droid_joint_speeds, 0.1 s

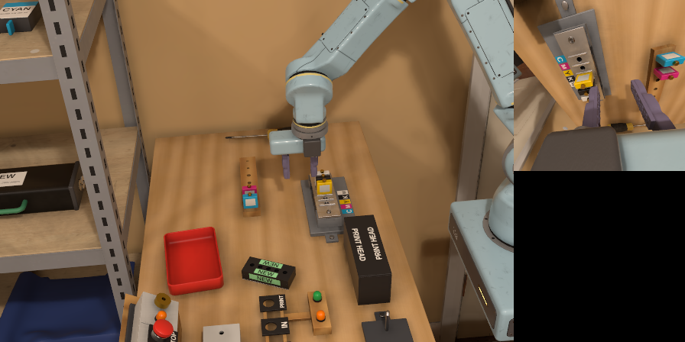R joints 37 25 33 118 -32 50 -96, 477 -85 958, 0 0 -100, 100 0 0, 42. Torso joints 495. Base. Camera 592 1047 1755, -1 -82 -57, -100 5 -7

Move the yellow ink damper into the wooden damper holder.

[0.15, -0.18, 0.01, 0.47, 0.13, -0.37, 0.05, 0.42, -0.001, 0.000, 0.000, 0.00]
